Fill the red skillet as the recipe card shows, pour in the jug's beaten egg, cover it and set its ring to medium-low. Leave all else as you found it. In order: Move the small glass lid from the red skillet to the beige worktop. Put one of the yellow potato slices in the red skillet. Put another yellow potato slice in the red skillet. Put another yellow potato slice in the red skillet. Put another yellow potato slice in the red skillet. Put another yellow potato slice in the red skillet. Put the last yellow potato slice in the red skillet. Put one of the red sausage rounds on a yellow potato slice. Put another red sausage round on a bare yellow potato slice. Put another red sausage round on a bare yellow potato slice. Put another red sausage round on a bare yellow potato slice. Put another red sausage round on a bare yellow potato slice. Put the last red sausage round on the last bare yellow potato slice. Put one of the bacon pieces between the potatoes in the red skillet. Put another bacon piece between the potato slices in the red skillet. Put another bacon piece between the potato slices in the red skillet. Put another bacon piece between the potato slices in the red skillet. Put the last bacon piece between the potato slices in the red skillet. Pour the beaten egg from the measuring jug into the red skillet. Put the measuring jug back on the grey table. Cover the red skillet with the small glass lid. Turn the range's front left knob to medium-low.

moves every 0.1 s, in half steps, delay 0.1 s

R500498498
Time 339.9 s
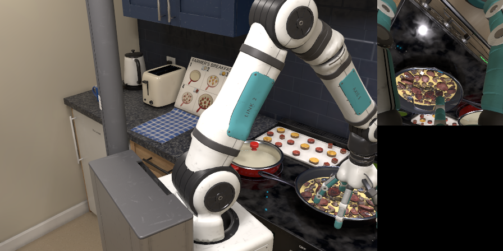C527 R608673457500600500449500586158t500410647i585472647m553573647r447573647l415472647e542538428

B500503501
B501510503
B503519507
B505528510
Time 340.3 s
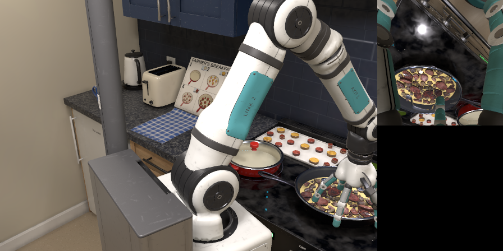C527 R606673462500600500448500586158t500410647i585472647m553573647r447573647l415472647e540538432

B506537513
B506545516
B507552519
B507557521
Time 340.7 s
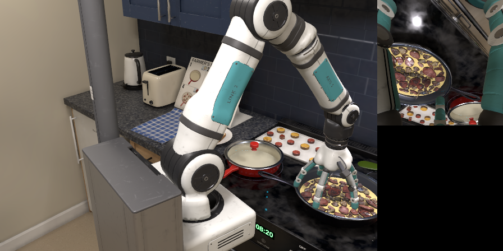C527 R595673486500600500444500583158t500410647i585472647m553573647r447573647l415472647e531538452

B508561522
B509565523
B509566523
B508566523
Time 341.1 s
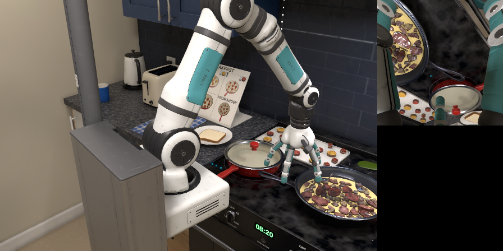C527 R578673519500600500438500579158t500410647i585472647m553573647r447573647l415472647e516538481

R498498496 B508565524
B508562523
B508558521
B507553519
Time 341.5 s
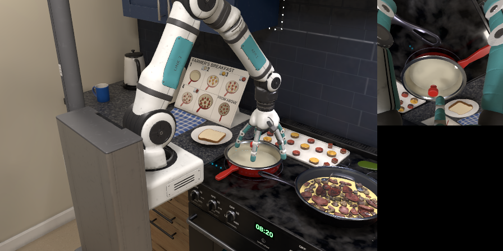C527 R560673547500600500434500575158t500410647i585472647m553573647r447573647l415472647e503538502

B506547517
B506539514
B505530511
B503522508
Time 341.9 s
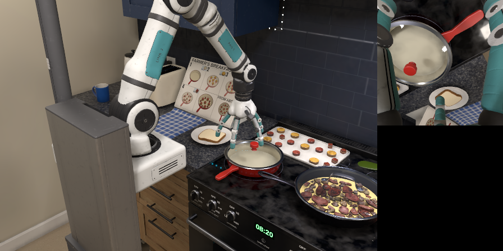C527 R544673570500600500430500571158t500410647i585472647m553573647r447573647l415472647e488538525

B501513504
hold
hold
hold
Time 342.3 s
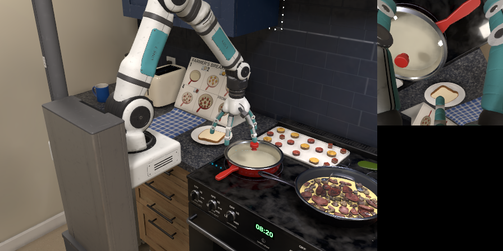C527 R541673573500600500429500571158t500410647i585472647m553573647r447573647l415472647e485538528

hold
hold
hold
hold
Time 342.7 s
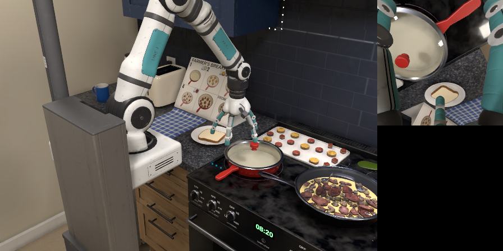C527 R541673573500600500429500571158t500410647i585472647m553573647r447573647l415472647e485538528

hold
R515488509500520500500
R528478522500540500500
R530476526500546500500
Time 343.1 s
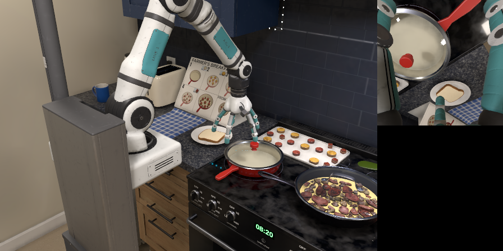C527 R545671576500600500441500581158t500410647i585472647m553573647r447573647l415472647e486539529

R526476524500548500500
R524478520500548500500
R524480518502546500500
R526480518502546500500
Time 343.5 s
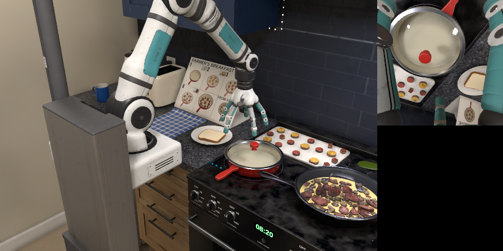C527 R550667580500600499470500595158t500410647i585472647m553573647r447573647l415472647e488540530

R526480518500546500500
R524480520500546500500
R524480520500548500500
R526478522500548498500
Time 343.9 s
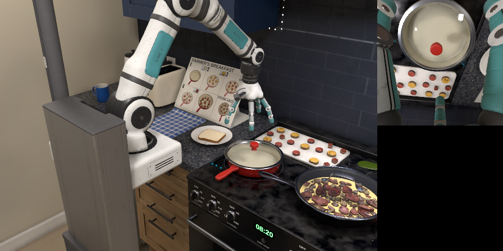C527 R556662586500600500511500599158t500410647i585472647m553573647r447573647l415472647e491542533

R528478522500546498500
R526478520502540500500
R524480518502532500500
R513488509500520500500
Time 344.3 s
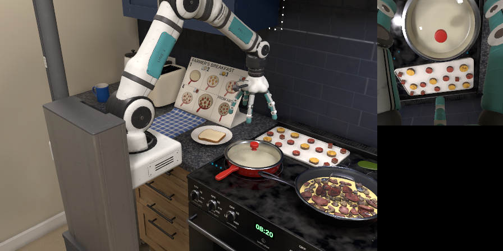C527 R562657591500600500541500591158t500410647i585472647m553573647r447573647l415472647e493544535

hold
hold
hold
hold
